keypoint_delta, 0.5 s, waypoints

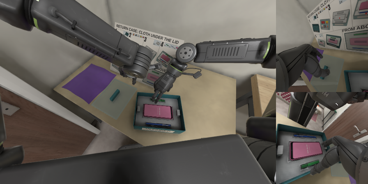R 115 403 242, 1 100 -1, -77 0 -64, 81, tips 13 -8 104, 20 86 105, 5 87 105, -8 33 56, -18 33 50. L -32 351 303, -1 100 1, 42 2 -91, 27, tips 12 -12 104, 12 -66 105, 5 -36 62, -9 -34 55, -18 -33 50. Base. Camera 1350, 0 84 54, 100 0 0

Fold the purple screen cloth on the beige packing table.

R510491539520501444474500558t500500500i500500500m500501500r500500500l500500499 L500500500497500504501500496t500500500i500500500m500500499r500500500l501500499 B500500500
